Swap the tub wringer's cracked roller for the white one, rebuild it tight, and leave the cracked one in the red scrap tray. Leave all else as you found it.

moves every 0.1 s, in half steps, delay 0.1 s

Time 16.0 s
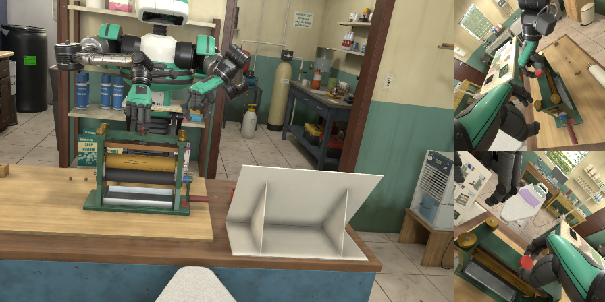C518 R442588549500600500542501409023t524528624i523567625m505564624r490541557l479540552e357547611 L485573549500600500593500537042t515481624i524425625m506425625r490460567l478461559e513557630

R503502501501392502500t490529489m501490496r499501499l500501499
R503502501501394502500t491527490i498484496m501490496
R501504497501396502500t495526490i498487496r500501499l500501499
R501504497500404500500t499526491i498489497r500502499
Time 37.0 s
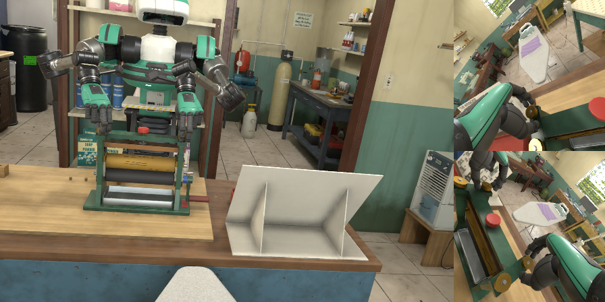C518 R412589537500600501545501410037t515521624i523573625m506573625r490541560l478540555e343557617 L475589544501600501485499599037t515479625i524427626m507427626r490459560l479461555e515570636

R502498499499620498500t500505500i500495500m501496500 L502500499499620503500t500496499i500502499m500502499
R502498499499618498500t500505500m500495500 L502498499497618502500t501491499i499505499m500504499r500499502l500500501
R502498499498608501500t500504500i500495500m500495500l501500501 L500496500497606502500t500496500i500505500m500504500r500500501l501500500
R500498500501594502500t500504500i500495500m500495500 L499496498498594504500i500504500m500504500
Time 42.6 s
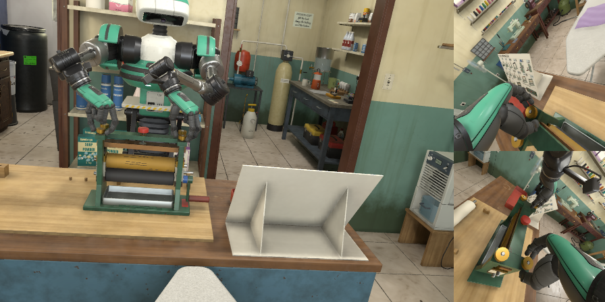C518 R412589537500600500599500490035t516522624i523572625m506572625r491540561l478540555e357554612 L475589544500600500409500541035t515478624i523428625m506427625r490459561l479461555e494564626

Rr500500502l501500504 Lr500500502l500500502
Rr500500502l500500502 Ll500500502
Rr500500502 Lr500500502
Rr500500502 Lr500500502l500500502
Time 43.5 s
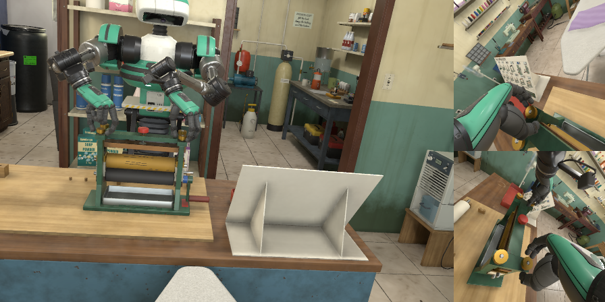C518 R412589537499600500596501472036t515521624i523572625m506573625r491540566l479539559e352557613 L475589544500600500417500556037t515479624i523427625m506427625r490459566l478461559e499566628

R499498503499602498500 L502498503500602500500
R501496502499612498500e451500521 L502498503500612500500
R504498502499614498500 L501498502501614502500
R503498501499614498500 L500500500501616502500
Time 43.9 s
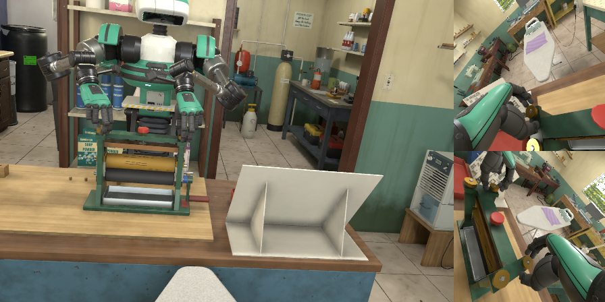C518 R412589537500600500545501410036t515521624i523572625m506573625r491540566l479539559e343558617 L475589544501600501486499599037t515479624i523427625m506427625r490459566l478461559e514569635

R502500499499618498500t500502500m500499500 L502500499499618503500t500498500i500502500m500502500
R501498497499620498500t500505500i500497500m500496500 L502500499499620503500t500495500i500504500m500505500
R502498499499618498500i500495500 L502498499499618503500i500504500
R500498500500608500500t499504500i500497500m500496500e584488475 L502496499498606504500t500496500i500504500m500505500
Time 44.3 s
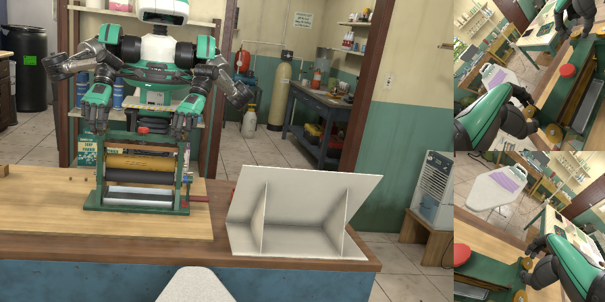C518 R412589537501600500476500403029t516525624i523570625m506569625r491540566l479539559e352558614 L475590545501600501554498584030t515476624i523430625m506431625r490459566l478461559e519567637

R500498500501594502500t499504500i500497500m500496500 L501498497498592504500t500496500i500504500m500505500
R498498501501580502500i500497500m500496500 L499498498498578501500i500504500
R499500503501566502500t500499500 L498498501500564500500t500499500i500501500m500501500
R499500503501522502500t501502499i500501500m500501500 L498498501500520500500t501494498i500502499m500502498r500500499l501500499
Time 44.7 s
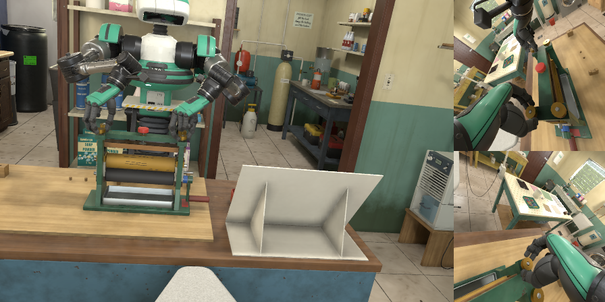C518 R413589537501600499425500434024t514526624i523566625m506565625r491540566l479539559e367556611 L475589544500600500592500539023t515473624i524434625m506434625r490459565l478461559e512561631

R501500502501472502500t502508498i500499500m500498499r499501499l500500499 L500498500500470500500t501487496i499505498m500506497r500500497l501500497
R498500501503424501500t502515496i499496499m500495498r500500497l501500497e423506511 L501500502500424500500t501482495i499507498m500508497
R497500502503396501500t502519495i499493498m500492497r500500497 L499498503500398500500t501484495r500500497l501500497
R496500501501382502500t501518495i499494498m500492497r500500497l501501497 L498498501500384500500t501484495i499508498m499510497r500500497
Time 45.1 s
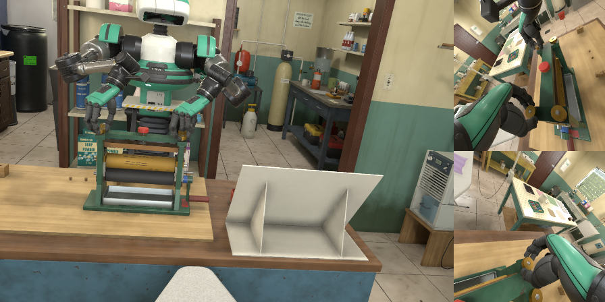C518 R413589537500600500469500405020t516530624i523565625m506564624r490540563l479539557e357557612 L476589544500600500559500581019t515469623i523435625m507434625r491460562l479461556e518566636

R497500499501380502500t500518494i499493498m500492497r500500497 L497498499500380500500l500500498
R497500499500380500500r500500497l500500498 L499498498500380500500r500500497l500500498
R497500499502380499500r500500497l500500498 L500498500500380500500l500499498
R498500497502382499500t499517495l500500498 L500498500500382500500i499508498r499499497l500499498e450492469
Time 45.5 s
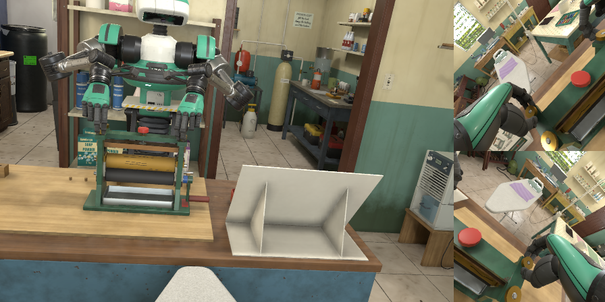C518 R413589538499600500539501408019t516530623i523565625m506564624r491540559l479540554e344559617 L475589544500600500491500600019t516470623i523436625m506435625r491460559l479461554e517569636

R498502497502384499500r500501498l500501498 L500498500500384500500
R499500498500396500500 L500498500502396499500
R499502498500408500500t499515496i500494499m500493498 L500500500502408499500t501487496i499507498m500508497r500499499l500499499
R499502498502420499500t499506498i500498499m500497499 L502500499503420498500t500495499i500503499m500503499
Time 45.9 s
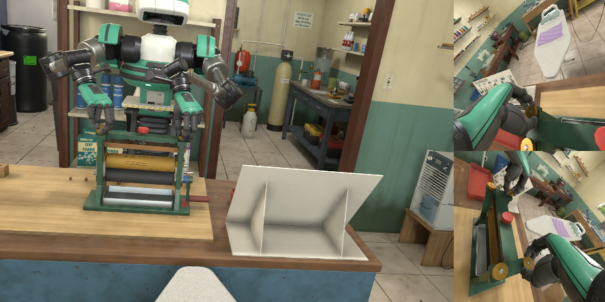C518 R412589537499600500590501456020t516530624i523565625m506564624r491541558l479541552e348557615 L475589544499600499428500569019t516470624i524436625m506435625r490459557l478459552e504566629

R502502499502430499500t500499500i499500500m500501500r500499501l500499501 L501500502502432499500t499500500i500499500m500499500r500500501l500500501
R502502499502472499500i499501500 L501498502502474499500t500501500i500498500r500501501l500501501
R500502500500522500500t500498500i500502500m500502500 L501500502502524499500t500501500i500498500m500498500
R498500501500570500500t500498500i500502500m500503500e436516524 L501500502502570499500t501502500i500498500m500498500e566516523
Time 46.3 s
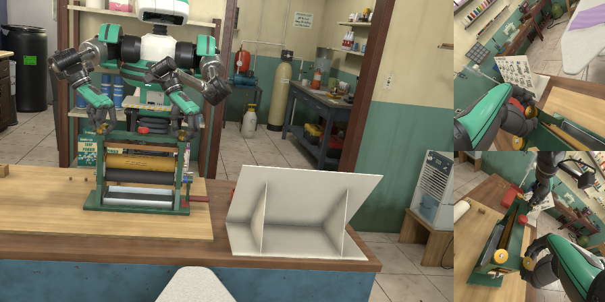C518 R412590537499600500595501470024t517527624i523567625m506566624r491540559l478540553e353556613 L475589544500600500418500558024t516473624i524434625m506433625r490459558l478460553e498565627

R501498504499598498500t500495500i500504500m500505500 L502498503499598498500t500504500i500495500m500495500
R503496505499612498500t499494500i500505500m500505500r500500502l500500503e452522525 L502498503499614498500t499506500i500494500m500494500r500500502l501501502
R505496504498616497500m500504500r500500505 L501498502498620501500t499506500r500501506l501502503
R504496499498618497500i501502501m500503501r499501504 L500500500499620503500t499503500l501501505
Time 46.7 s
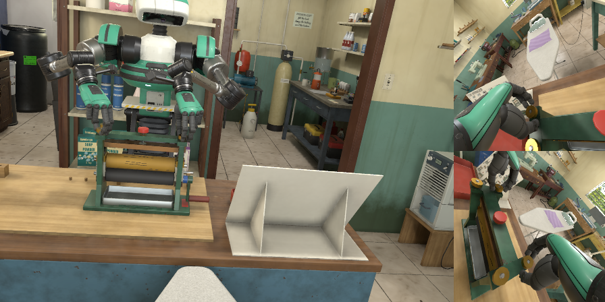C518 R412589538500600500549500413035t516522624i523572625m506572624r491540562l478540556e344560618 L475589544501600500481500598036t515479624i524428625m506427625r490460562l479461555e514568634

R502500496499620498500t499501501m500500501r499501505l501500504 L500500500499620503500t500499500m500501500r500500506l500500505
R501498497500620500500t499505500i500496500m500496500 L500498500498620501500t500495500i500504500m500505500
R502498499500620500500i500494500m500495500 L502498499498620501500
R500498500500610500500t500505500m500495500 L502498499498610501500t500496500m500505500
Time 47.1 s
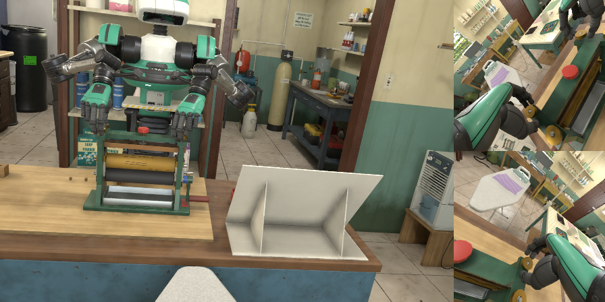C518 R412589537501600500470500405027t515526624i524568625m506568625r490541566l479539559e352560614 L476589544501600501558499581028t515475624i524431625m506432625r490460566l478461559e520567637

R501500502500596500500t500504500i500495500m500496500e584484477 L499496498498596504500t500497500i500504500m500505500
R500498500501582502500t500499500i500499500m500499500 L497498499499582503500t500497500
R498498501501572502500t501505499i500498499m500499499r500500499 L497498499498572501500t500497500i500503500m501500500
R499500503501532502500t501512497i499495498m500496498r500500497l500500497 L498498501500532500500i499500500m500501499r500500499
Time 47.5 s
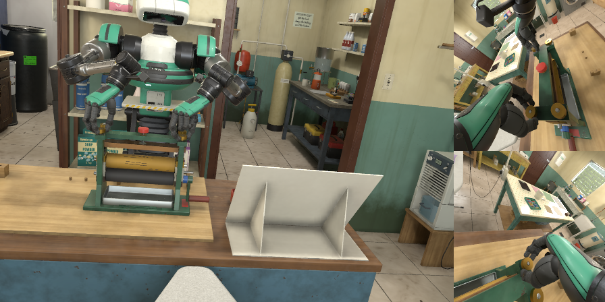C518 R413589537501600499425500434023t515527624i524565625m506566625r490541566l479539559e368557611 L475589544500600500592500540023t516472624i524434625m506434625r490460566l478461560e513561631

R499500503501480502500t502519494i499492497m500492497 L498498501500480500500t500491498i499503499m500505498r500500497l501499498
R498500501501432502500i499493498r500500497 L501498502500430500500t501485495i499505498m500508497
R497498502501402502500t502517495i499493499m499491497r500500497l501501498 L499500503500400500500t501489497i499504499m500506498r500500497l501500497
R497498499501384502500l501501498e400506524 L498498501500386500500t502489497i499505499m500506498r500500497l500500498
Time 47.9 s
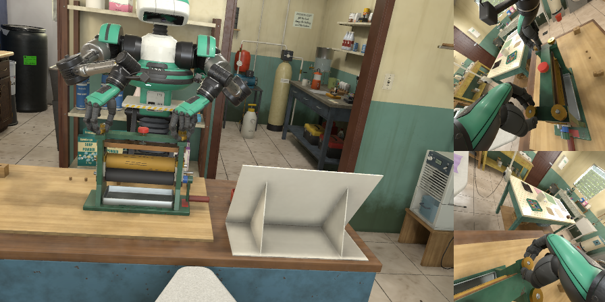C518 R413589537500600500465500406019t517530624i523563625m506564624r490540562l479540556e359559613 L476589544500600501562499579020t515469623i523434625m506435625r490460563l479460557e518565635

R497500499501380502500t500516495i499493498r500500497l500501498 L498498501500382500500t502488496i499507498m499508497r500500497l500500498
R497500499503380501500t499516495l500500498 L498498501500380500500t502486496i499508498m499509497r500500497l500500498
R497500499502380499500t498515495m501494498r500501497l500500498 L497498499500380500500r500500497l501499498
R497500499502380499500 L499498498500382500500l500499498e453494469
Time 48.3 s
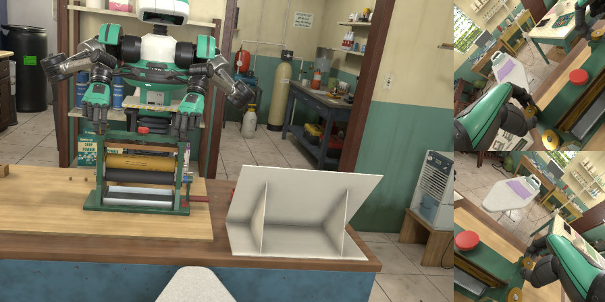C518 R413589537499600501544501410019t517529624i523563624m506564624r490541558l479541553e345560617 L475589544499600501485499599019t515469624i524435625m505436625r490460559l479460554e518568637

R497500499500382500500i499494499r500501498l500501498 L500498500499384498500t502484495i499510498m500510497r500499498l500499498
R499500498499392498500 L500498500501392497500
R499502498501404497500t497514496r500501499 L500498500501404497500t502484495m500509497l500500498
R499502498502418499500t499507498i500497499m500497499 L500500500502418499500t501492498i499504499m500504499l500500499
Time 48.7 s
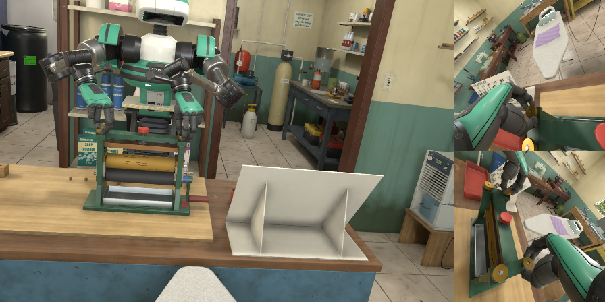C518 R413589537500600500592500461019t517530624i523563625m507564624r490542557l478542551e348558615 L475589544500600499425500566019t515470624i524435625m505437625r490459558l478459552e505566629

R499502498500426500500t500500499i500500499m499500500r500500501l500499501 L500500500502428499500t500499500i500499500m500499500r500501501l500500501
R500502500500462500500t500499500i500501500m500501500 L500500500502464499500t500501500i500498500
R500502500500512500500t499499500i500502500m500502500 L500500500502514499500t500501500i500498500m500498500
R499500498500562500500t499498500i500502500m501503500 L501500502502562499500t501502500i499498500m500498500e562512521
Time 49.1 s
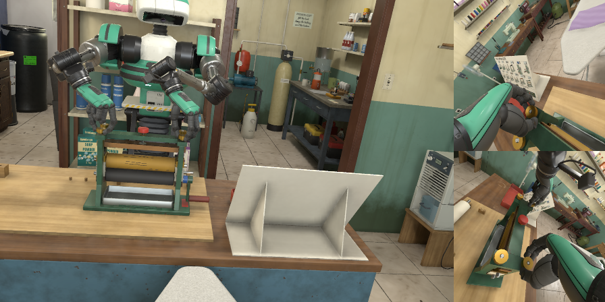C518 R412589537499600500596501473023t517527624i524566625m506566625r490542558l478541552e354557613 L475589544500600500417500556023t515472624i524433625m505435625r491460559l478459553e498564627

R500498500499594498500t499497500i500503500m500503500 L501498502500594500500t501503500i500497500m500496500
R501498502499608498500t499494500i499506500m500506500r500499503l501499502e442508525 L501498502500610500500t500507500i500495500m500492500r500500502l500500502
R502498503499612498500i500507500r500497503l501498503 L501498502500614500500i500496500m501494500
R503496501499614498500t499496501i500504501r500498504l501499505 L501498502498616501500r500499504l501502503
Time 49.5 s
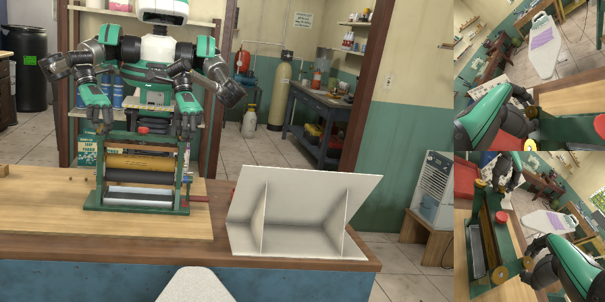C518 R412589537499600500553501415035t516522624i524573625m506572625r490539561l479539555e343559617 L475589544501600501476499597036t515478624i524428625m506427625r491460561l478459555e514566634

R503498501498618497500m500501501r500500502 L501500502498618501500r500500504l501502503
R502498499499620498500t499505500i500495500m500496500r500501505l500500504 L502500499498620501500t500495500i500505500m500505500r500500505l500501504
R503498501499620498500t499506500i500494499m500496500e569492473 L502498499499620503500l500500503
R502500499500614500500i500494500m500495500 L501498497499612503500i500505500m500505500
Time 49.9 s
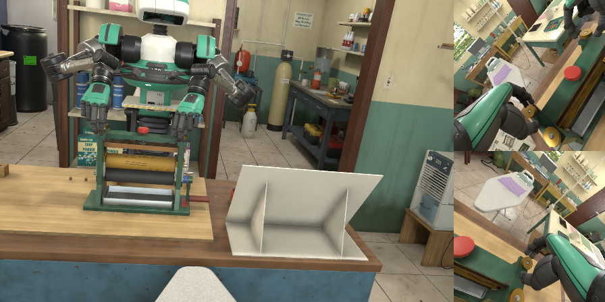C518 R412589537501600500485500401029t515525624i524569625m506570625r490540565l479539559e351559615 L475589545501600501545499589029t515475624i524432625m506431625r491460566l479461559e521566637

R500498500500600500500t500504500i500495500m500496500 L501496497498600504500t500497500i500504500m500505500
R501500502503586501500t500501500i500499500m500498500 L499498498498586501500t500497500
R499500503503574501500t501505499i500498499m500498499r500500499l500500499 L498498501498574501500t500497500
R499500503501558502500t501512497i499496499m500496499r500500497l500501498 L497498502500556500500t500497499i499502499m500502499
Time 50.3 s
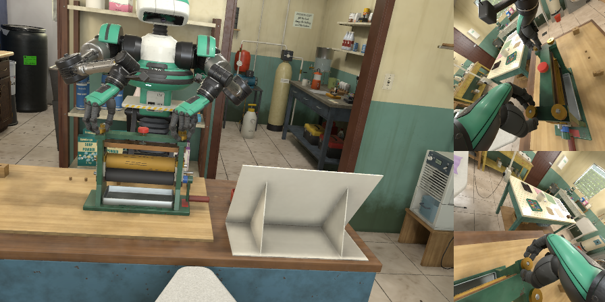C518 R413589537501600500427500432023t514527624i524565625m506566625r490540566l479539559e366557611 L475589544500600500591500542023t516473624i524435625m506435626r491460566l479461559e514561632

R498500501501532502500t502519495i499492498m499493498l501500497 L498498501500530500500t500489497i499506498m500505497r500500497l500500498
Rt503519494i499492498m499493497r500500497l501501497 L500498500500510500500t501482494i499509497m500508496l501500497
Rt504519494i499491497m500492497r500500497 Lr500500497
Rr500500497l500500498 Lt501483495i499509498m500509497r500500497l501499497
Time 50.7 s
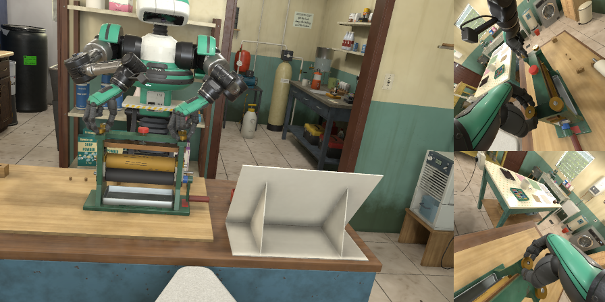C518 R413589537500600500421500438019t513529624i524563625m506564624r490540561l479540556e371556610 L476589544500600500594500534020t516471623i524436625m506436625r491460563l479461557e511558629

Ri499492498r500500497l500500498
Rt504518495i499493498r500500497l500500498 Lr499500497l500500498
Rt504517495m499494498l500501498 Lm500508497r499500497l500500498
Rt503516495i499494498m499495498r500501498l500501498 L497498499t500486496i498508498m500507497l500500498
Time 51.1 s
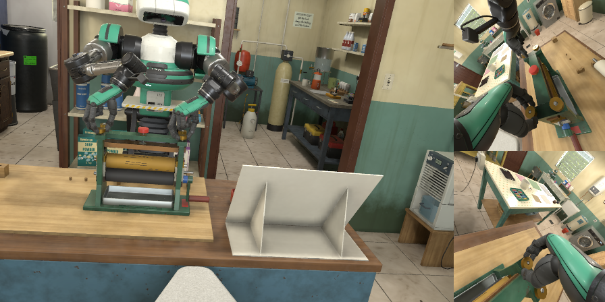C518 R413589537500600500421500438020t514529624i524563625m506564624r491540558l479540553e371556610 L475589544500600500594500534020t516471624i524436625m506436625r490460559l479460554e511558629

Rt503514496l500501498 Lt500487497i498507498m500506498r500499498l500499498
Rt503513497i499495499m500496499r499501499 Lt500488497i499506498r500499498l500499498
Rr499501499l500501499 Lt500488497m500505498
Lt500490497i499505498m500504498r500499499l500499499
R498500501500498500500t503511497i499496499m500497499r500501499 L500498500500498500500t500491498i499504499
R500500500500478500500t503510498r500502499 L500498500500478500500r500498499
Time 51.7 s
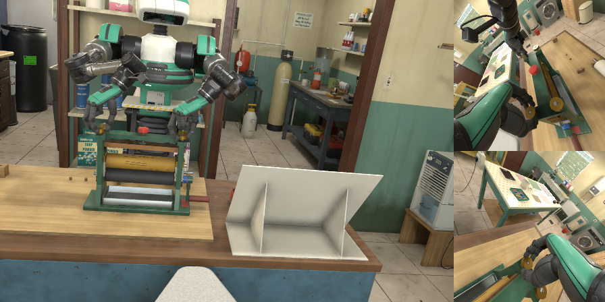C518 R413589537500600500422500438020t514528624i524564625m506564625r490542556l478542551e371556610 L475589544500600500594500535021t516472624i524436625m506436625r490459557l478458551e511558629

R500500500502452499500t502509498i499497499m500498499e447502504 L500498500500452500500t500488497i499506499m500505499
R500500500503418501500t502508498 L500498500500420500500m499505498
R500500500501396502500 L500498500500396500500t501487497m499507498
R500500500500382500500t501509498i500496499 L500498500500384500500t501489497m500506498
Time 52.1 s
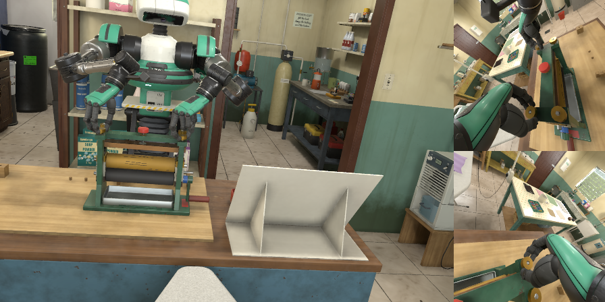C518 R412589537499600500469500405021t516528624i523564625m506564624r490543556l478542551e357558612 L475589544501600500559499581020t515471624i524436626m506436625r490457556l478458551e519565636

R500502500502380499500t500511497i500495498m500497499 L500498500501380502500t501491498
R500502500502378499500t500512497i499494498 L500500500499380503500t501493499i499505499m500505499
R500502500500380500500 L500498500500380500500t501495499i499504499m500504499e469498480
R500502500500382500500t500514496i499493498m500496498 L500498500500382500500t501496499i500503499m499503499r500500501l500500501
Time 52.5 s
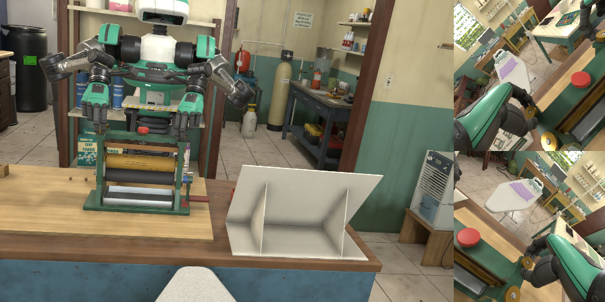C518 R412589537499600500548501412020t516529624i523564625m506563624r490543556l478542551e344559617 L475589544500600500481500598021t515472624i524436626m507435626r490457556l478458551e519567636

R500502500502384499500t500515496i499492498 L502500499502384499500t501498499i500502499r500501502l501501502
R500502500502394499500m500495499 L500500500502396499500m500502499r500501504l501501503
R503502501502406499500t500513496m500496499 L501500502502408499500t501498500i499501500r500501502l500500502
R503502501500420500500t500505498i500497499m500498499 L501500502502420499500t500498500i499500500m500501500r500500499l499500500
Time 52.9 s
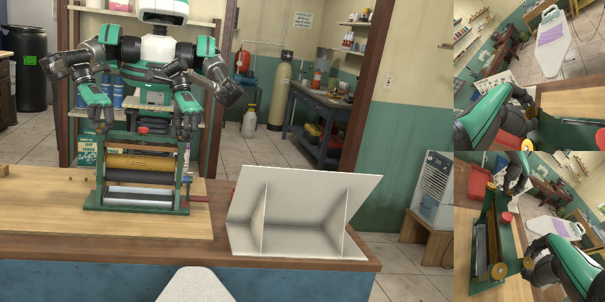C518 R412589537499600500590501457019t516530624i523565625m506563624r490543556l478542551e349558615 L475589544500600499428500569022t515473624i524436625m506435626r490458559l479459554e505565629

R503502501500432500500t500499500i500501500m500500499 L501500502503430501500t500499500i500499500m499500500l500500498e436472473
R501502502500474500500t500499500m500501500 L499500503502474499500t500501500i501499500m500499500l500499499
R501500502502524499500t500499500i500502500m500502500 L499500503502524499500t500502500i501498500m500498500r500499499l500499499
R499500503500570500500t500499500i500503500m500503500e438514523 L499500503502572499500t500503500i500497500m500497500
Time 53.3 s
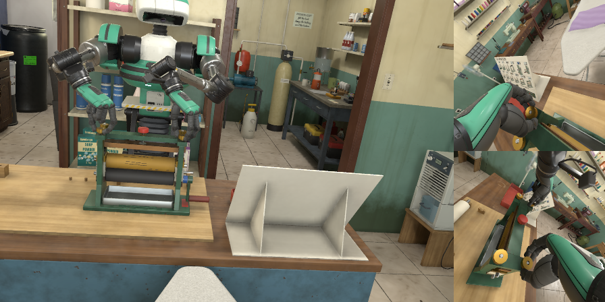C518 R412589537500600501595501470024t515527624i523567625m506565624r490543556l478542551e353556613 L475589544500600500418500558025t514474624i525434625m506433626r490458557l478458552e500562627

R501498504499596498500t500495500i500505500m500505500 L499498503500598500500t500505500i500495500m500495500
R501498504499610498500t500493500i500505500m500506501r500500503l500500503 L502498503500610500500t501505500i500493500m500494500r500501504l500500501
R504498502498614497500t500495500m500505501r500498506l501498505 L502498503500614500500i499495500l501503503
R504496499499616498500m500503501r500499504l501497504 L503500501500616500500l501501503
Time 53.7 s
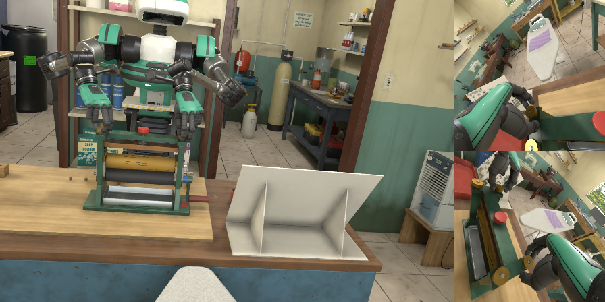C518 R412589538500600500550500413036t515521624i523572625m506571625r490542560l479540555e343558617 L475589544501600501480500598037t515479624i524427626m506427626r490459561l478460554e515566634

R503498498499616498500t500501500r500498505l500498504 L502502499499618503500t500498500i499501500m500502499r500501506l501502505
R502496499499618498500t500506500i500497500m500496500r500499505l500499504 L502500499499620503500i500501500m500502499l501501505
R502498499500620500500t500505500 L500498500499620503500t500493499i500503499m500504499r500501503l500501503
R500498500500612500500t500504500i500497500m500495500e585488472 L502496499498610501500t500497500i500503500l500500502
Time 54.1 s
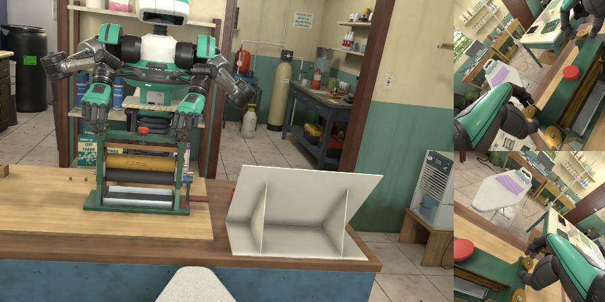C518 R413589537501600500472501404028t516525624i523569625m506568625r490541566l478539559e351558614 L475589544501600501557499582030t515475624i523430625m506430625r491460566l479461559e521565637

R500498500499598503500t499503500i500497500m500496500 L499498498499596503500t500496500i500504500m500504500
R498498501499584503500t499503500i500497500m500497500 L499498498499582503500t500497500i500504500m500504500
R499500503501572502500t500503500i500497500 L497498499499572503500t500496500i500505500m500504500
R499498503503536501500t500501500i500501500 L498498501498536501500t500494498i500503499m500502499l500500499
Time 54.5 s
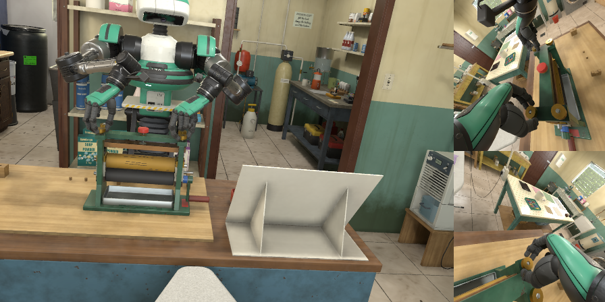C518 R413589537500600499426500433023t515527624i523566625m506565625r490541566l478539559e366556611 L475589544500600500591500541023t515472624i524434625m506435625r491460566l479461560e514560631

R500498500501486502500t501508498i500498499m500496498r500500499l501500499 L498500501500486500500t501487496i499506498m500505498r500500497l501500497
R498500501501436502500t502515495i499494498m500493497r500500497l501500497 L501500502500436500500t501480494i499507498m500507497e546526532
R498500501501404502500t502512497i500496499m500494498e406506518 L499498503500404500500t501482495i499507498r500500497l501500497
R498498501503386501500t501513497i500496500m500493498r500500497l501500497 L498498501500386500500t502483495i499509498m500507498r500500497l501500497
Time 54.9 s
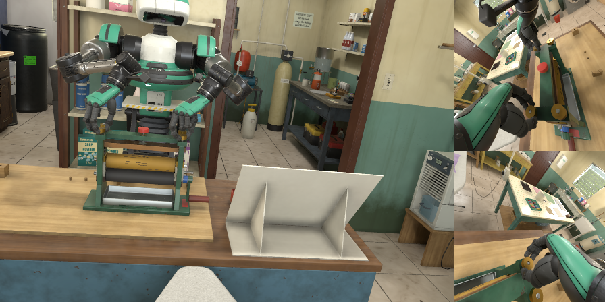C518 R413589537500600500454500411020t516530624i523565624m506565625r490541563l479539557e358557612 L476589544500600500571500570019t514469623i524434625m506435624r491460563l479461557e520563635

R500498500502380499500t500514496i499495499m500492497r500500497l501501497 L497498499500382500500m500508497
R500500500502380499500t499516495i499494499m500491497 L497498499500380500500m500509497r499500497l500500498
R499500498500380500500i499494498r500500497l500500498 L497498499500380500500r499500497l500500498
R499500498500380500500t499517494i499493498m500490496l500500498 L499498498500382500500t504485495m499508497l500500498
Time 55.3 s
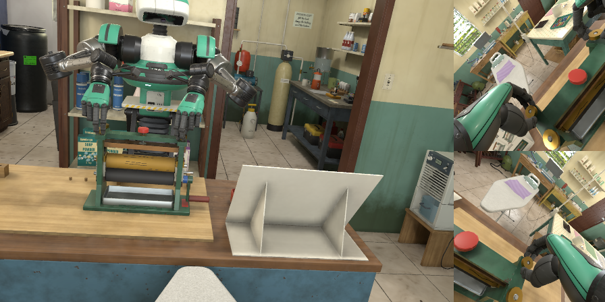C518 R413589537499600501543501410019t516530624i523564624m506564625r490541559l479539554e344558617 L475589544499600500487500599019t514469624i524435625m506435625r490460559l479461553e520565637

R499502498502382499500r500501497 L499498498500384500500t504486496i498508498m499507498r500499498l500499498
R499502498502392499500 L500498500502392499500t504487496i498507498m500506498
R500500500501404497500t498517495m500490497l500501499 L500500500502402499500t502487496l500499499
R500500500501416497500t499509498i500497499m500495499 L500500500502416499500t501493498i500504499m500503499e429476466
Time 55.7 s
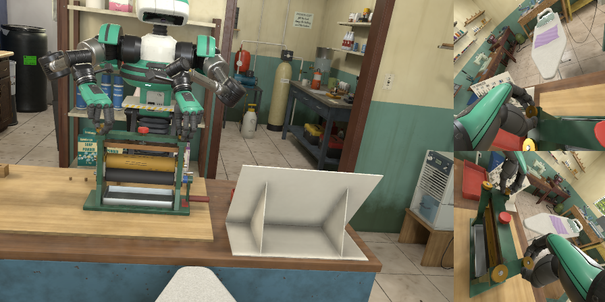C518 R412589537500600500591500459019t516530624i523564624m506564625r490541557l479540552e347557615 L475589544499600499426500567020t515470624i523435625m506436624r490460557l479460552e507564629

R500502500502426499500t500501500i500499500m499500500r500499501l500500501 L500500500502426499500t499500500i501500500m499500500r500501501l500501501
Rt500499500i500501500m500501500l500499501 Lt500501500i500499500m499499500
R501502502500510500500t500499500i500502500m500502500 L500498500503508498500t500501500i500498500m500498500
R500500500500558500500t500498500i500503500m501502500e446514520 L501500502501558497500t501501500i500498500m500498500
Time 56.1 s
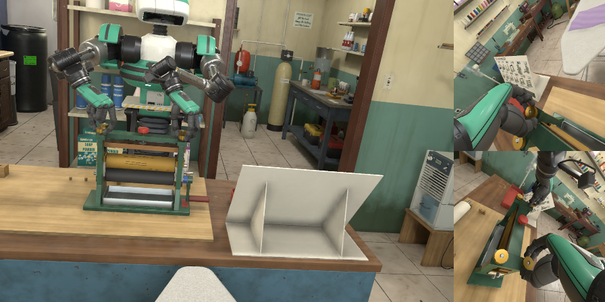C518 R412589537500600500598500479023t517528624i524566625m506566625r490540558l478540553e354555613 L475589544499600500414500550023t514472624i524434625m505434625r490461558l478461553e499561626

R500498500500592500500t500498500i500503500m500503500 L501500502499592498500t501502500i500497500m500497500
R501498502499608498500t499494500i500507500m500506500r500500502l501500502e446516524 L502500503500610500500t501507500i500494500m500494500r500500502l501500502
R505498504497616499500i500505501r500500504l501500503 L502498503500616500500t500506500m501495500r500499505l501500503
R504498502499618498500t499496500r500499504l500499503 L501498502500620500500r500500505l501501503
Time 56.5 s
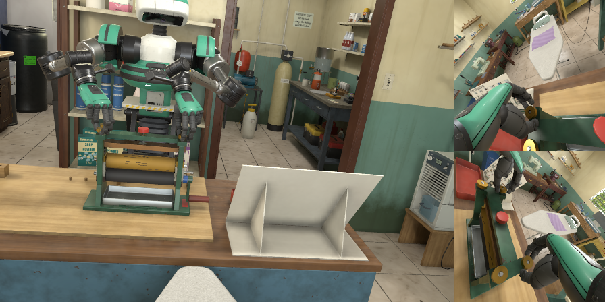C518 R412589537500600501562501422034t516523624i524572625m506572625r490540560l479539555e343558617 L475589544501600500465500594035t515478624i524428625m506429625r490460560l479461555e515565633

R503498501499620498500t499498500r500500502l500499503 L500498500501620502500r500500503l500500502
R501498497499620498500t499504500i500496500m500495500r500500504l500500504 L502498499499620503500t500495500i500505500m500504500r500499504l500500504
R501498497498620501500i500494500m500495500 L502498499499620503500i500505500
R500498500498614501500t500505500i500494500m500495500 L502498499498614501500i500505500m500504500
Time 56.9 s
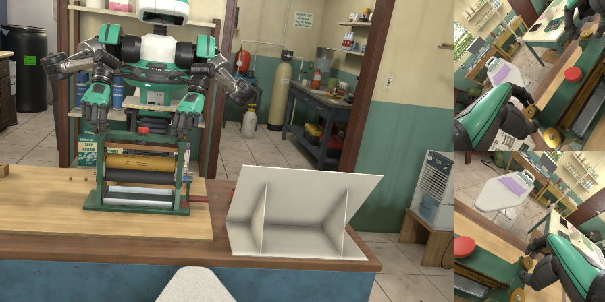C518 R412589537501600500485501401029t515525624i524570626m506569625r491540565l479539559e351558614 L475589544501600501545498589029t515475624i524431625m506431625r490460566l479461559e522564637

R501498502498600501500t500504500i500495500m500496500 L499496498497600502500t500497500i500505500m500504500
R501498502501586502500t500503500 L500498500499586503500t500497500m500504500
R500498500501574502500t500504499i500497499m500498499 L500498500499574503500t500500501i499500500m500500501
R500498500501546502500t501511497i499495498m500496498r500500498l500500498 L497500499500546500500t500496499i499502499m500501499r500500499l500500499
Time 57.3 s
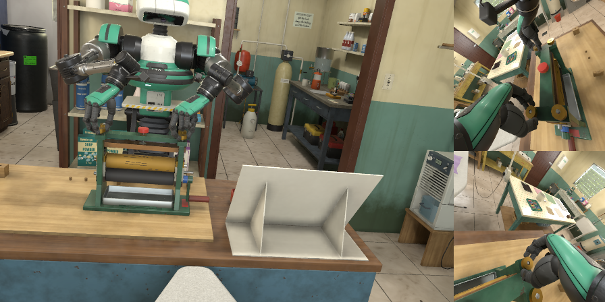C518 R413589537501600499431500428023t514527624i524565625m506565625r491540566l479539560e367557611 L475589544500600500589500547023t515473624i524435625m506434625r490459566l479461560e515560631

R498500501501496502500t502517495i499492498m500493497r500500497l501500497 L500500500500496500500t501488497i499506498m500505498r500500497l500500498
R498498501501446502500t502512497i499495499m500495498 L500498500500444500500t501481494i499509498m500508497l501500497
R498498501501408502500t502512497m500495498r500500497l501501497e411510514 L499498503500408500500i499508498r500500497e557526541
R498500501501388502500t501514496i499494498m500494498r500500497 L498498501500388500500t501482494i499510497m499509497r500500497l501499497
